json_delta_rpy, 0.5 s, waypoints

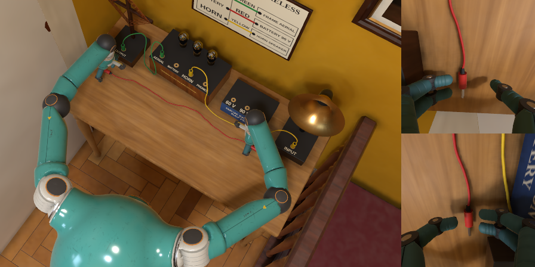R 574 -319 23, -4 -14 -99, 98 -20 -1, 30, tips 0 -24 130, 12 24 130, -12 23 130. L 664 355 33, 0 14 -99, -99 14 3, 60, tips 0 46 145, 12 -31 132, -12 -32 133. Base. Camera -93 -236 1743, 35 7 -93, 34 -94 6

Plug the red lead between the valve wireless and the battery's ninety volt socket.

{"right": {"position": {"x": 0.0, "y": 0.0, "z": -14.0}, "index": {"index_x": 0.0, "index_y": 0.1, "index_z": 0.0}, "middle": {"middle_x": 0.0, "middle_y": 0.1, "middle_z": -0.1}}, "left": {"position": {"x": 7.7, "y": -3.6, "z": -20.0}, "rotation": {"roll": -0.7, "pitch": -1.9, "yaw": 1.4}, "grip": 0.26, "thumb": {"thumb_x": 0.0, "thumb_y": -18.8, "thumb_z": -15.2}, "index": {"index_x": 0.0, "index_y": 8.0, "index_z": -2.0}, "middle": {"middle_x": 0.0, "middle_y": 8.8, "middle_z": -1.9}}, "base": {"forward": -0.1, "left": 0.4, "turn_left": 0.0}}
